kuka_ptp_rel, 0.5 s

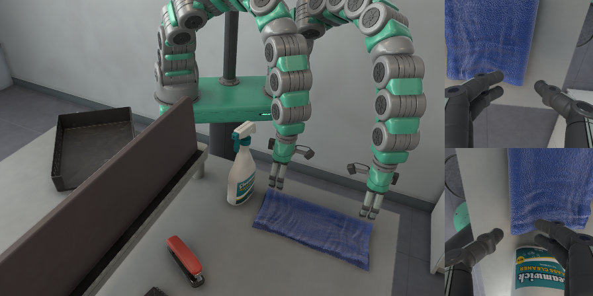R joints -10 10 -24 22 48 20 39, 526 78 84, 0 0 -100, 88 -48 0, 41, tips 0 -29 145, 12 28 146, -12 28 146. L joints -10 14 16 19 -28 20 -27, 660 296 83, 0 0 -100, -88 48 0, 41, tips 0 30 145, 12 -28 146, -12 -28 147. Camera 1311 -207 814, -79 11 -61, 12 99 3

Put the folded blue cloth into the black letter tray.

R: PTP_REL {A1 -0.59, A2 -0.06, A3 -0.03, A4 0.18, A5 0.38, A6 -0.09, A7 -0.03}
R: GRIP(40.6)
L: PTP_REL {A1 0.47, A2 -0.15, A3 0.01, A4 0.26, A5 -0.37, A6 -0.16, A7 0.15}
L: GRIP(40.3)
